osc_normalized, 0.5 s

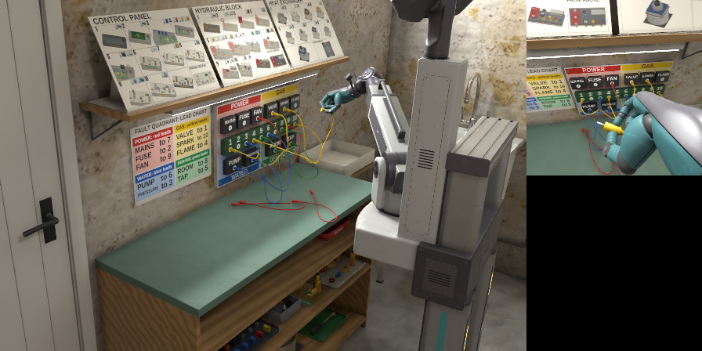R 501 -343 418, 30 55 -78, 87 -49 -1, 0, tips 18 35 105, 19 58 104, 7 34 77, -8 30 70, -17 31 62. Base. Camera -440 1683 1027, 48 -80 -37, -85 -52 2

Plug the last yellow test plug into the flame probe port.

[-0.002, -0.016, -0.004, 0.005, 0.000, 0.000, 1.00, 0.000, 0.000, 0.000, 0.000, 0.000, 0.000, 0.000, 0.000, 0.000, 0.000, 0.000, 0.000, 0.000, 0.000, 0.000, -0.059, -0.692, 0.002]
